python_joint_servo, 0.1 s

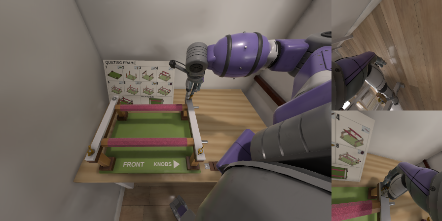R joints 127 88 -112 126 60 -90 110, 381 -405 955, -6 18 -98, 35 -92 -19, 18, tips 15 30 125, 23 63 125, 6 63 126, -10 40 66. L joints 15 26 -95 31 97 -33 74, -195 247 483, -65 -65 -40, 31 -70 64, 96, tips 15 12 123, 21 -106 124, 4 -106 125, -13 -107 122. Torso joints 445. Base. Head -40 50. Camera 139 -50 1326, 49 -42 -76, -64 -76 0
right.servo_j([2.216, 1.528, -1.954, 2.197, 1.046, -1.578, 1.914])
right.gripper.move(0.018)
right.move_thumb(0.015, 0.030, 0.125)
right.move_index(0.023, 0.063, 0.125)
right.move_middle(0.006, 0.063, 0.126)
right.move_ring(-0.010, 0.040, 0.066)
left.servo_j([0.265, 0.452, -1.666, 0.546, 1.700, -0.573, 1.288])
left.gripper.move(0.096)
left.move_thumb(0.015, 0.012, 0.123)
left.move_index(0.021, -0.106, 0.124)
left.move_middle(0.004, -0.106, 0.125)
left.move_ring(-0.013, -0.107, 0.122)
torso.move(0.445)
base.move(0.000, 0.000, 0.000)
head.move(-0.700, 0.868)

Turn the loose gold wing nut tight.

right.servo_j([2.216, 1.457, -1.964, 2.149, 1.115, -1.678, 2.174])
right.gripper.move(0.015)
right.move_thumb(0.016, 0.032, 0.125)
right.move_middle(0.006, 0.061, 0.126)
left.servo_j([0.261, 0.445, -1.662, 0.534, 1.705, -0.574, 1.278])
